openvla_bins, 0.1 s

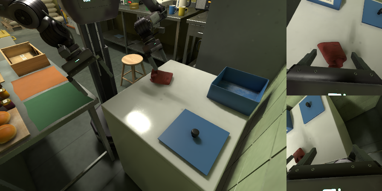R -177 -47 538, 52 74 42, -78 62 -12, 110. L 94 -171 748, 48 84 26, -55 52 -66, 104. Base. Camera 478, -4 -74 -67

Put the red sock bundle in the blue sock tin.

128 128 127 127 128 129 254 128 128 128 131 130 129 254 128 128 128
